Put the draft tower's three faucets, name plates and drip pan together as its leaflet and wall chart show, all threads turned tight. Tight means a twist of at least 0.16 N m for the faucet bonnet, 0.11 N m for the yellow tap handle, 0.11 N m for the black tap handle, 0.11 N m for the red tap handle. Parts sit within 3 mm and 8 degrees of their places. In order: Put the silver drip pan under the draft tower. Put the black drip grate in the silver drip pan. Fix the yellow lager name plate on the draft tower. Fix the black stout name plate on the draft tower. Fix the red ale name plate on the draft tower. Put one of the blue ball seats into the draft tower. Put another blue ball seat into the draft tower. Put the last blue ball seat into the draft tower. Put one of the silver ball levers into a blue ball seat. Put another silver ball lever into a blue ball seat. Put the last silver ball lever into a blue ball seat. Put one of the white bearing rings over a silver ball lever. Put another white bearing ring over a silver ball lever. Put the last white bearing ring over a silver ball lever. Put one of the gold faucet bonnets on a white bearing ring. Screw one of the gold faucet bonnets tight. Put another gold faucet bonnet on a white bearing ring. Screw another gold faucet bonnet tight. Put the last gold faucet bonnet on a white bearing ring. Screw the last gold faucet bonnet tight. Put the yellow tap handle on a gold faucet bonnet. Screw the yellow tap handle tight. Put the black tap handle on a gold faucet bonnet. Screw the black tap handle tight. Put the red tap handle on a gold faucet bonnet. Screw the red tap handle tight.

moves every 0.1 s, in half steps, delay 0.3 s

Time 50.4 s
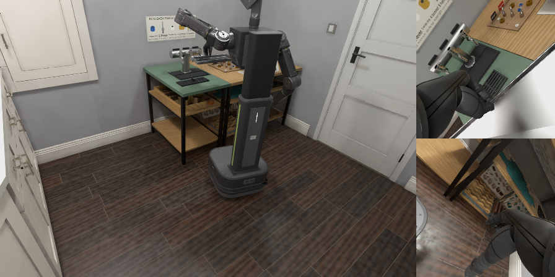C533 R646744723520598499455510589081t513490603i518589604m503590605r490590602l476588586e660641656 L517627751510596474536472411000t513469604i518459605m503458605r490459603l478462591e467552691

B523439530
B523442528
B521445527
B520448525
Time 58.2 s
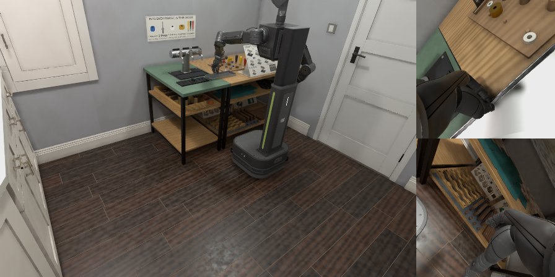C533 R686744800519598505433510573081t513490603i518589604m503590605r489590602l476588586e720641743 L537685824516594471554467422000t512471605i516458605m503458605r489459603l478462591e538594756

Lt500502500i500498500m500497500r500497500l499497500
Lt500508499i501486500m500490500r500488500l498486501
Lt500511499i500483500m500487500r500485500l499483501
Lt500507500i500487500m500488501l499485501
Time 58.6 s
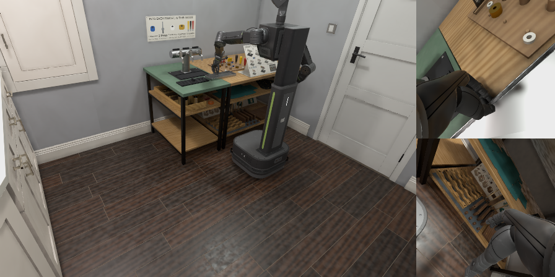C533 R686744799519598505433510573081t513490603i518589604m503590605r490590602l476588586e720641743 L537685824517594471554467422004t512472605i518456605m503455605r489457603l478459591e538594756

Lr500492499l500492500
Lm500497500l500495500
Lt500499500
Li500498500
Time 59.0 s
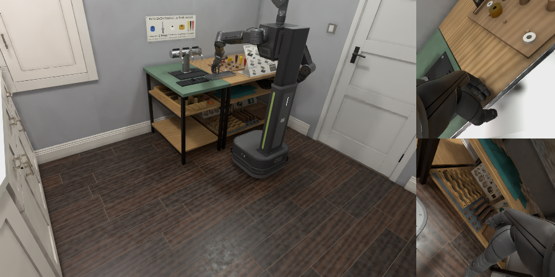C533 R686744800519598505433510573081t513490603i518589604m503590605r489590602l476588586e720641743 L537685824517594471554467422028t512482604i518442605m503441606r489442603l476441592e538594756

Li500497500
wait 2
L500488500
L500470500
L500452498
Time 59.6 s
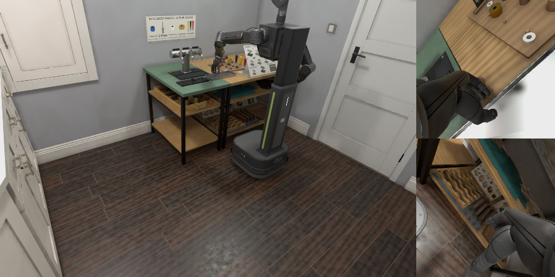C533 R686744800519598505433510573081t513490603i518589604m503590605r489590602l476588586e720641743 L537685824517594471554467422028t512481604i518441605m503440605r489440602l477439592e538594756

L500442498i500501500
L502450498
L502468498
hold
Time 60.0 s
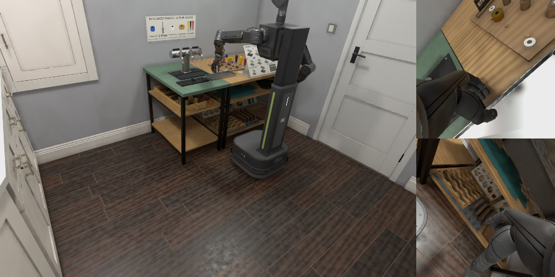C533 R686744800519598505433510573081t513490603i518589604m503590605r489590602l476588586e720641743 L537680824517594471554467422029t512481604i518439605m503440605r489440602l477439592e536592755

hold
hold
L503486495504508501500t500497500i500502500m500502500r500502500l500503500e493484493
L507470489508518503500t500496500m500501500r500503500e484470484
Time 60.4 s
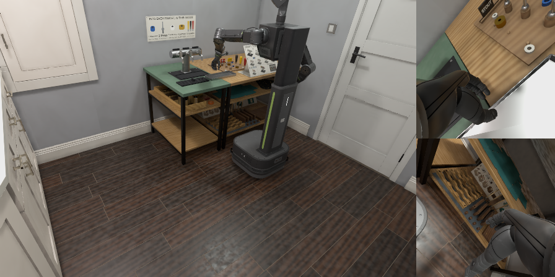C533 R686744800519598505433510573081t513490603i518589604m503590605r490590602l476588586e720641743 L537675824517594471554467422028t512481604i518440605m503440605r489440602l477439592e534588753

L509448480515528504500t501485496i500507498m500504499l500502500
L512434474517536504500t500498500i500501500m500501500
L514430472519540503500t501489497i500506499m500504499
L516430473521542503500t500507502i500498501m500500501
L517438475521544503500
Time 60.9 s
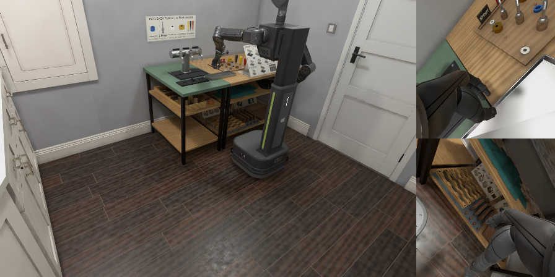C533 R686744800519598505433510573081t513490603i518589604m503590605r489590602l476588586e720641743 L538671823513596474547471417020t513475604i518443605m503442605r489442602l477441592e532584751

L519446479521544503500i500497501e477468449
L520456481521544503500
L520464485521544505500
L522474487525538505500
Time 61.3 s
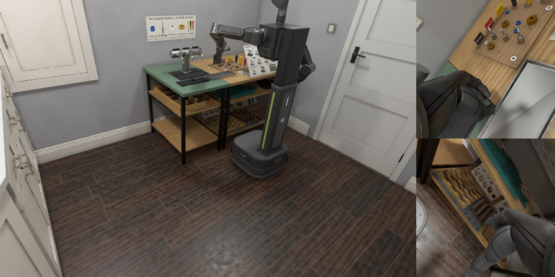C533 R686744799519598505433510573081t513490603i518589604m503590605r489590602l476588586e720641743 L540660819505598483527483405018t513475604i518444605m503444605r489443602l477441592e526577740

L523484489529530506500
L525496490535516505500
L525506494541504504500
L526516498545494504500
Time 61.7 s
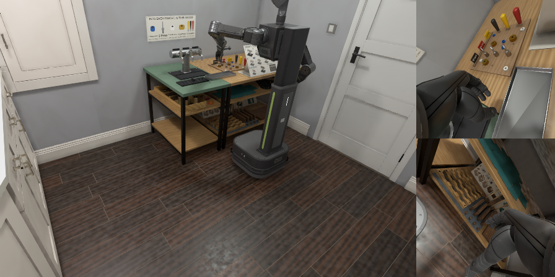C533 R686744800519598505433510573081t513490603i518589604m503590605r489590602l476588586e720641743 L543653817499600496502496400022t513478605i518443605m503443606r489443602l477441592e523574733

L524520499549490503500
L520518497549488503500
L517512494549486503500
L513502490540476500500
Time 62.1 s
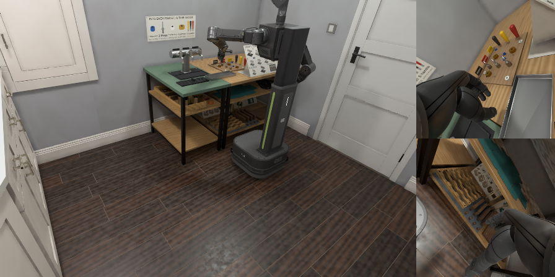C533 R686744799519598505433510573081t513490603i518589604m503590605r489590602l476588586e720641743 L547654817496598517496517402022t513478605i518443605m503443606r489443602l477441592e520584724

L509492489530466498500
L502478484523458495500
L497468480519454493500e510532486
L492456473519454493500e507518489
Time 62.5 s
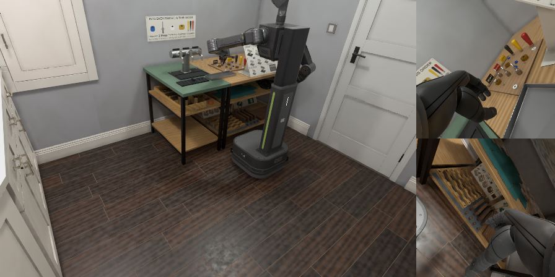C533 R686744799519598505433510573081t513490603i518589604m503590605r489590602l476588586e720641743 L550656817491589544505544410022t513478605i518443605m503443606r489443602l477441592e523605713

L488446469517456492500
L483440468515460494500
L482440470513464494500
L482448474510468497500
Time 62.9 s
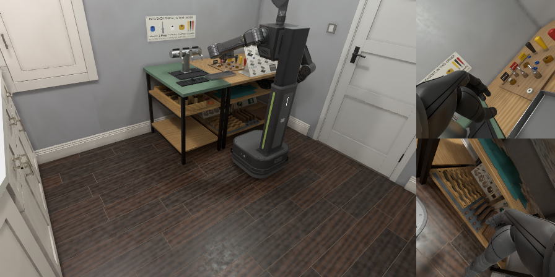C533 R686744799519598505433510573081t513490603i518589604m503590605r489590602l476588586e720641743 L549651815483585550526553419022t513478605i518443605m503443606r489443602l477441592e524608711

L487460480508474497500
L492476487504482497500
hold
hold
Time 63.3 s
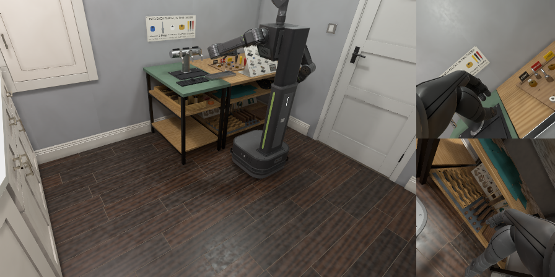C533 R686744799519598505433510573081t513490603i518589604m503590605r489590602l476588586e720641743 L546640809474581552545558432022t513478605i518443605m503443606r489443602l477441592e524609709

hold
hold
hold
hold
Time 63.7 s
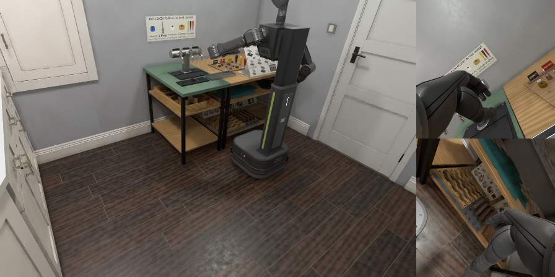C533 R686744799519598505433510573081t513490603i518589604m503590605r489590602l476588586e720641743 L545638808472581552550558436022t513478605i518443605m503443606r489443602l477441592e524609709

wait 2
R500496500 L502494500
R500482500e500482500 L502482500e498480500
R502464500e500464500 L502464500e498462500
R502446500e502448500 L502446500e498446500
R502438500e504442497 L502438498e498442500
R500438498e504442497 L502436498e498444498
R500448498e498448500 L500446498e500446498
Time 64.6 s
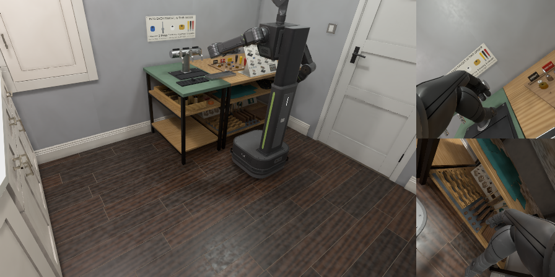C533 R686742800519598505433510573081t513490603i518589604m503590605r489590602l476588586e720638743 L545635808472581552550558436022t513478605i518443605m503443606r489443602l477441592e524606709

R500466498e495460505 L500464500e502458500
Re495478505
R500494500 L502494500
hold
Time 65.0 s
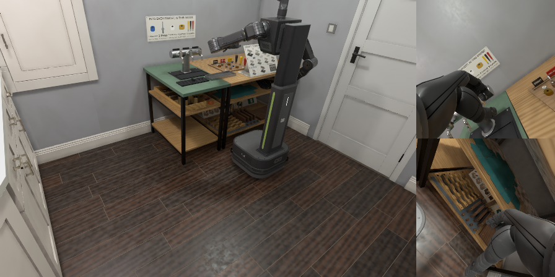C533 R686731799519598505433510573081t513490603i518589604m503590605r489590602l476588586e720629742 L545625808472581552550558436022t513478605i518443605m503443606r489443602l477441592e524597709

hold
R502498500 L505524495
L511554492498498500500
L518588487494498499500
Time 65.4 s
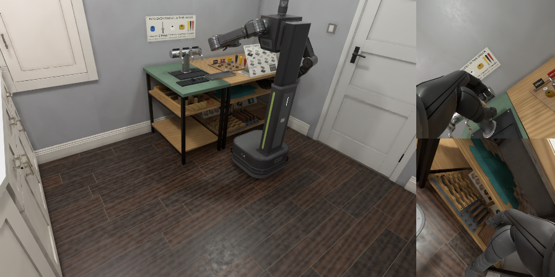C533 R686730799519598505433510573081t513490603i518589604m503590605r490590602l476588586e720626743 L545623808472581552550558436022t513478605i518443605m503443606r489443602l477441592e524594710

L522608485494498499500e523546505
L526624482492498499500e527550506
L525630480492498499500e532552510
L525628480492496499500e534552509
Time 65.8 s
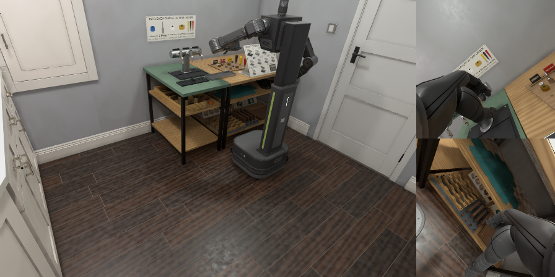C533 R686729800519598505433510573081t513490603i518589604m503590605r489590602l476588586e720626743 L547636807472582549551557435022t513478605i518443605m503443606r489443602l477441592e527600710

L524622482492496499500e534550511
L522608485490496499500
L518592487490496499500
L515574490490496497500
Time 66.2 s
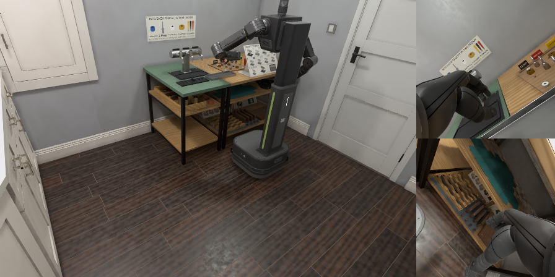C533 R686729800519598505433510573081t513490603i518589604m503590605r489590602l476588586e720626743 L551655804471584546552554434022t513478605i518443605m503443606r489443602l477441592e531606711

L511558492490496497500
L507536495
hold
L502504498498500500500
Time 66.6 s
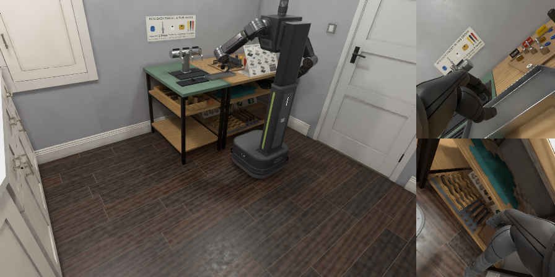C533 R686729800519598505433510573081t513490603i518589604m503590605r489590602l476588586e720626743 L553671802471587540554549432022t513478605i518443605m503443606r489443602l477441592e536614713

hold
L500498500
hold
L500506500
L498522498
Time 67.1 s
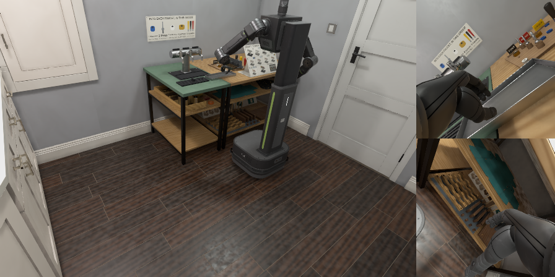C533 R686729800519598505433510573081t513490603i518589604m503590605r489590602l476588586e720626743 L554674802471588537555547431022t513478605i518443605m503443606r489443602l477441592e538615714

L498536498e509508509
L497542496
L500540498
L502534498498500500500
L502524498
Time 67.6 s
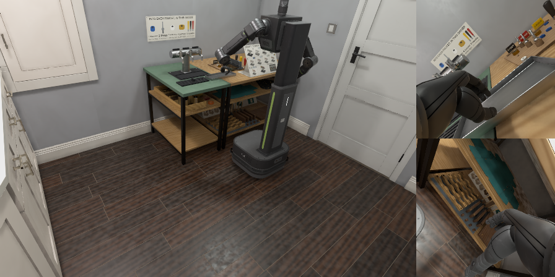C533 R686729800519598505433510573081t513490603i518589604m503590605r489590602l476588586e720626743 L554678802471588537555547431022t513478605i518443605m503443606r489443602l477441592e539617715

L502516498
hold
hold
hold
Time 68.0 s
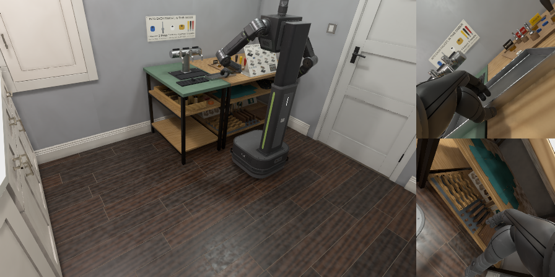C533 R686729800519598505433510573081t513490603i518589604m503590605r489590602l476588586e720626743 L554683802471588537555547431022t513478605i518443605m503443606r489443602l477441592e541618715

hold
Lt500494500i500505500m500506500r500504500l500505500
L500500500
Lt500494500i500506500m500506500r500504500l500506500
Lt500495500i500506500m500506500r500504500l500506500
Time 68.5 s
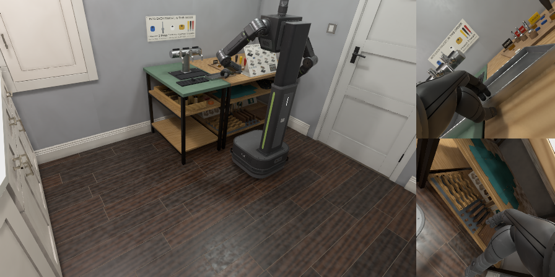C533 R686729800519598505433510573081t513490603i518589604m503590605r489590602l476588586e720626743 L554685801471588537555547430022t513478605i518443605m503444606r489443602l477441592e541619716

Lt500495500i500506500m500506500r500504500l500506500
Lt500495500i500506500m500506500r500504500l500506500
Lt500500499i500506500m500506500r500505500l500506500
Lt500492497i500504498m500502498r500508500l500506500
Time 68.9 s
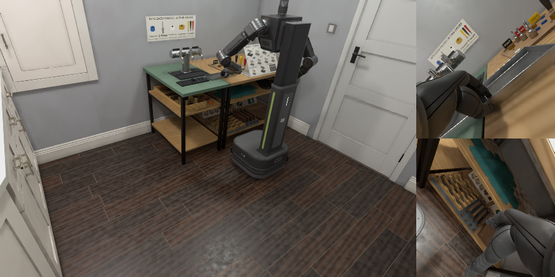C533 R686729800519598505433510573081t513490603i518589604m503590605r489590602l476588586e720626743 L554685802471588537555547431007t513471605i518451606m503452606r489448602l477449592e541619716

Lt501489496i499504497m500502497r500508500
Lt501486496i499505498m500503498r501502499l500504499
Lt501486496r501503499
L500502498t501485495i500505498m501504498r501504498l501503499
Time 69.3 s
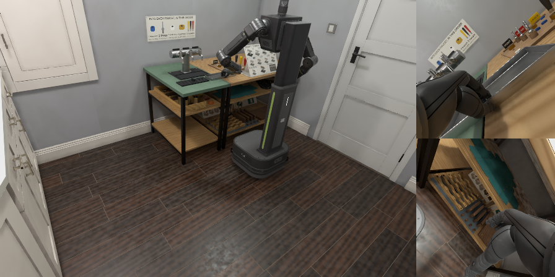C533 R686729800519598505433510573081t513490603i518589604m503590605r489590602l476588586e720626743 L554685802471588537554547430001t513469604i518456605m503455605r489455603l476456592e541619716

L500504498t502484494i500506497m501505498r500504498
Lt502484494i500507497r501505498
L500506498t502483493
Lt502482493i499508497m500506497
Lt502481492i499509496r501506497
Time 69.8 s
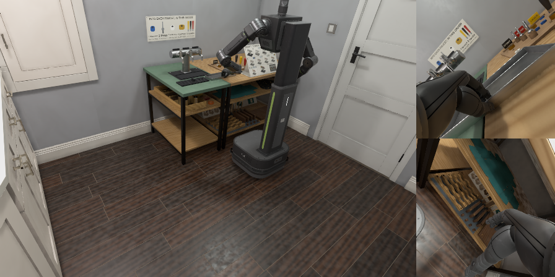C533 R686729799519598505433510573081t513490603i518589604m503590605r489590602l476588586e720626743 L554685801471588537554547430000t513468604i518456605m504455606r489454603l476459592e541619716

hold
Lt502479491i499510495m501507496
hold
L500502500t502477490i498511495m501508496
L500498500t503476489
L500490500
L500482500t503474487i497512494r501507497
L500472500
L502466498t503472486i499514494m500509495r501507496
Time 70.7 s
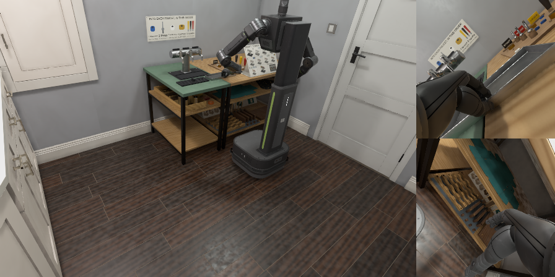C533 R686729800519598505433510573081t513490603i518589604m503590605r490590602l476588586e720626743 L554685801470588536554547430000t513467604i519456605m504456606r490454603l477459592e541619716

L502468498t504472485i502515493
Lt504471484i502517492m501510494l500499501
hold
Lt503470483i498519491l498498501
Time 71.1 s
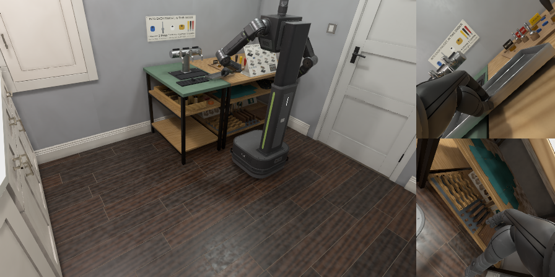C533 R686729800519598505433510573081t513490603i518589604m503590605r489590602l476588586e720626743 L554681802471589536554546430000t513466604i514455605m503456606r490455603l477460591e540618715

Lm499511494l499500500
hold
L502496498502500502500t501469483i498520490r500503499l501502499
Le507508491
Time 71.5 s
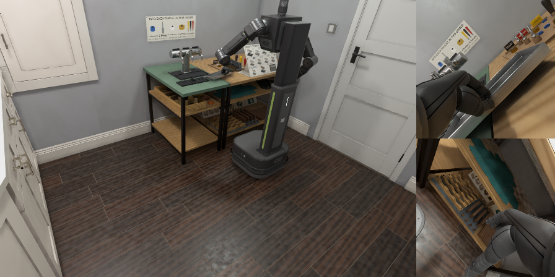C533 R686729800519598505433510573081t513490603i518589604m503590605r490590602l476588586e720626743 L554679802471589536555546430000t516466604i519454606m506456605r490456601l477459592e539617714

Le517520477
Le526530466
Le531532463
Lt499470483m497511494
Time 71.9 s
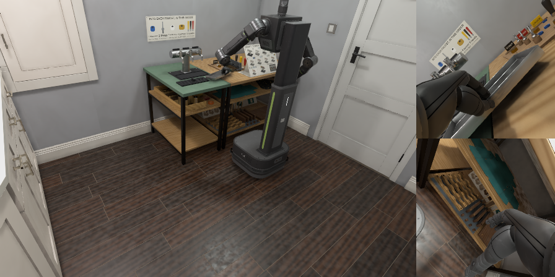C533 R686729800519598505433510573081t513490603i518589604m503590605r489590602l476588586e720626743 L554679802471588537555547430000t516466604i517454606m507457605r490457601l477461591e540617714

hold
hold
hold
L498494498
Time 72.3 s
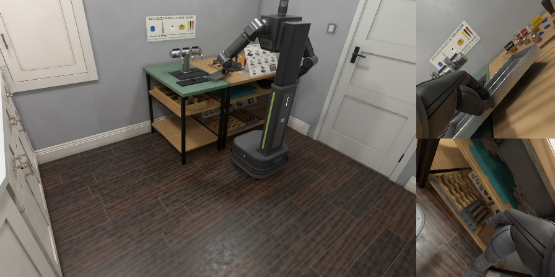C533 R686729800519598505433510573081t513490603i518589604m503590605r489590602l476588586e720626743 L554679802471588537555547430000t516466604i517454606m507457605r490458601l478461591e544622708

L487480492502502502500
L471464484503504504500
L461456479505506505500
L454458478505506505500t498470483m497511493r500503498
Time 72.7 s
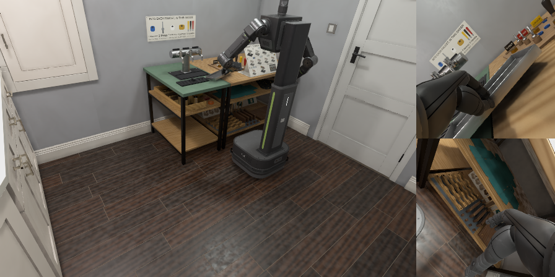C533 R686729800519598505433510573081t513490603i518589604m503590605r490590602l476588586e720626743 L553679801471588537554547430000t516466604i517454606m507457605r490458601l478461591e544621708

L454462478505508505500
L456466478i499521489
L452470476503508504500
L448476475503508506500
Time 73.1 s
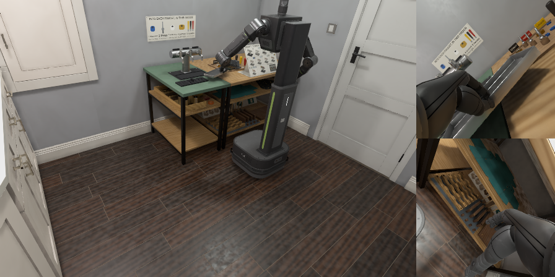C533 R686729800519598505433510573081t513490603i518589604m503590605r489590602l476588586e720626743 L548673799471587539552549430000t516466604i517454606m507457605r490458601l478461591e539617703

L444478474505508505500
L444482474505506505500i498520490m498511493r501502499
L443486472505506503500
L443492472503506504500
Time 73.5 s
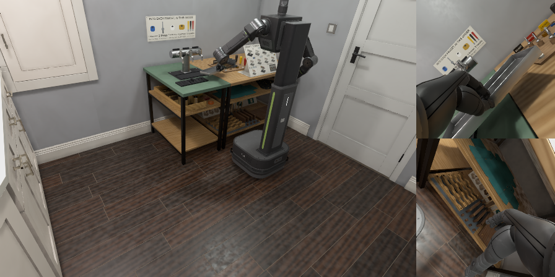C533 R686729800519598505433510573081t513490603i518589604m503590605r489590602l476588586e720626743 L538668795471586542547551428000t515466604i518455606m506457605r489458600l478461591e534610696

L443494472503506504500t498470483m501507496r500502499e484466474
L441496472503506506500
L444500474
L446504473503504504500t497470483m500509495
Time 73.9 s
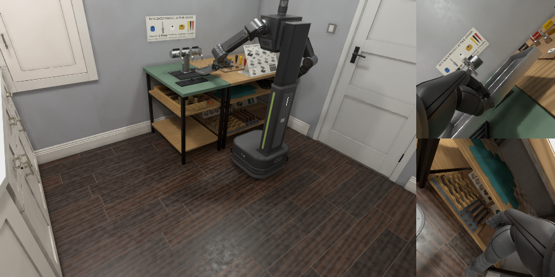C533 R686729800519598505433510573081t513490603i518589604m503590605r490590602l476588586e720626743 L530666791471585544544553427000t515466604i518454606m502458605r490458600l478461591e532605691

L448506473503504504500
L448506473505506503500
L452506476i498521489m503505497l501500500
L456506478503504504500
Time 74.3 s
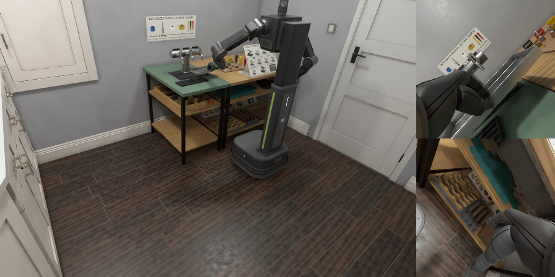C533 R686729800519598505433510573081t513490603i518589604m503590605r490590602l476588586e720626743 L520667786471584546541554426000t515466604i518454606m503457605r489458601l477461591e530601688

L461508479
L461508479503504504500t497471483m501509495r501502499
L455510480503504504500
L451512481503504504500
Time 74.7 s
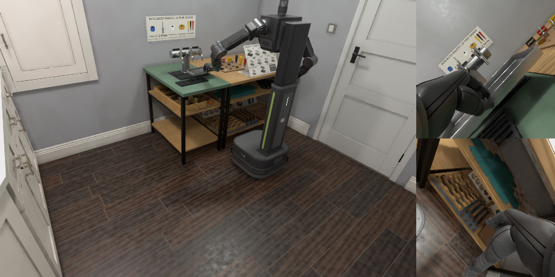C533 R686729799519598505433510573081t513490603i518589604m503590605r489590602l476588586e720626743 L511668782472583548538556426000t514465604i518454606m503457605r489457601l478460591e530599685

L452514503503502504500
L457512526e499518536
L464510544
L468508545502500502500
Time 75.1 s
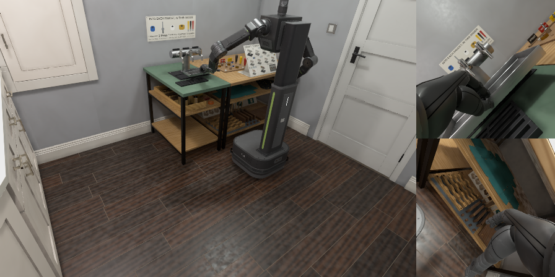C533 R686729799519598505433510573081t513490603i518589604m503590605r489590602l476588586e720626743 L503671779472582549535557425000t514466604i518454606m504457605r490457601l478460591e530599684

L472508542
L474508542t496471484i498520490r500502499l501501499
L470510547
L465514553503498504500
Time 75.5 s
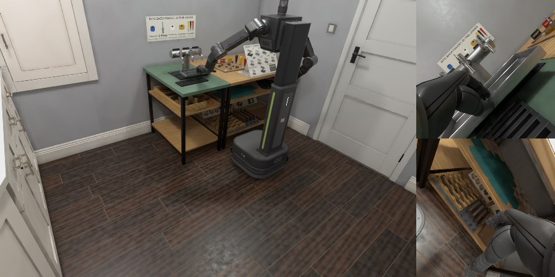C533 R686729800519598505433510573081t513490603i518589604m503590605r489590602l476588586e720626743 L495674786472582550534557426000t514466604i518454606m504457605r490457601l478460591e530604693

L465516553505498505500
L471516549
L481516537507500503500e501500577
L483510525505500505500e492482572
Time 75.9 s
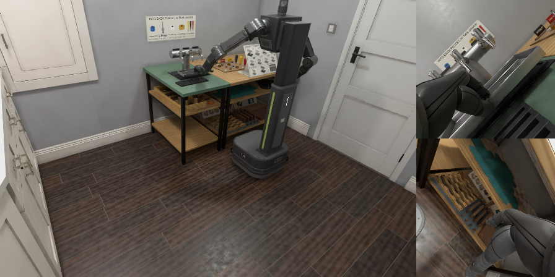C533 R686729799519598505433510573081t513490603i518589604m503590605r489590602l476588586e720626743 L490676793471582550534558426000t514466604i518454606m504457605r490457601l478461591e531607700

L486500512e489478552
hold
hold
hold
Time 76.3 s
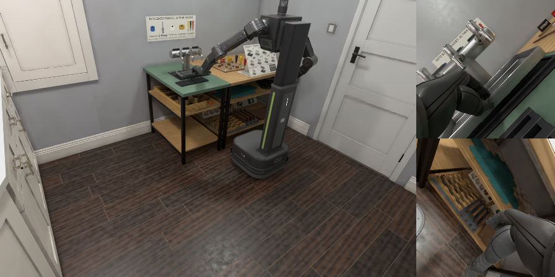C533 R686729800519598505433510573081t513490603i518589604m503590605r489590602l476588586e720626743 L486680800470580553533560428000t514466604i518454606m504457605r490457601l478461591e532608713

hold
L502496500
hold
hold
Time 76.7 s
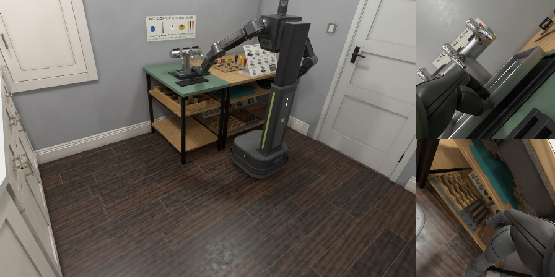C533 R686729799519598505433510573081t513490603i518589604m503590605r489590602l476588586e720626743 L484679800469579553533561428000t514466604i518454606m504457605r490457601l478461591e531606716

Lt495471483i498521489
hold
hold
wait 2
L504494497
